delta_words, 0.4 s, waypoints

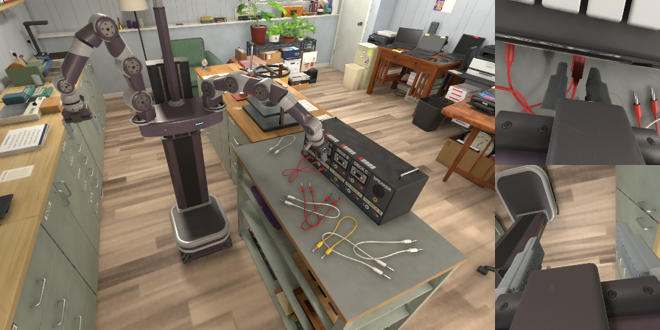R -719 589 982, 0 100 0, -92 0 -39, 94. L 374 765 1039, 39 90 18, 42 0 -91, 27. Base. Camera 889, 0 62 79, 100 0 0

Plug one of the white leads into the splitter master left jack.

R left 1 tipaway 0 L left 31 up 22 away 26 tipnear 1 cw 17 tipleft 5 open 3
